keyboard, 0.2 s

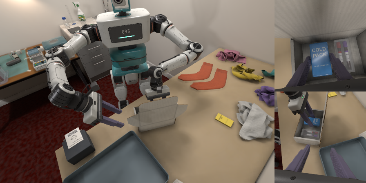R -120 482 307, 57 81 13, 22 1 -98, 62. L 84 632 423, 8 93 -36, -98 0 -22, 58. Base. Camera 676, -6 71 70, 100 8 0

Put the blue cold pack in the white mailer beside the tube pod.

R> f1 L> f19 x2
